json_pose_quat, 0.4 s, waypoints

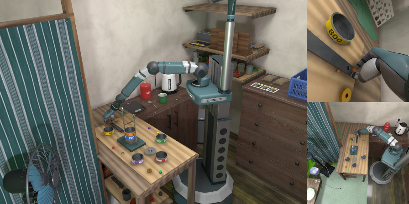R 770 -115 27, 4 -33 -94, 96 28 -6, 4, tips 15 31 124, 16 58 125, 6 44 73. Base. Camera 659 1692 1116, -13 -88 -46, -98 17 -5
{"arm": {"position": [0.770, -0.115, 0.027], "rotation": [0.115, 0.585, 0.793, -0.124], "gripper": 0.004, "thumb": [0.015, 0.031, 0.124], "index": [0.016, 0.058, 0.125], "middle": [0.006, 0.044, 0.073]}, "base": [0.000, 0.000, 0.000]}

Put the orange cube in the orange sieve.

{"arm": {"position": [0.769, -0.114, 0.041], "rotation": [0.115, 0.586, 0.793, -0.124], "gripper": 0.000, "thumb": [0.017, 0.048, 0.120], "index": [0.018, 0.044, 0.120], "middle": [0.007, 0.044, 0.069]}}
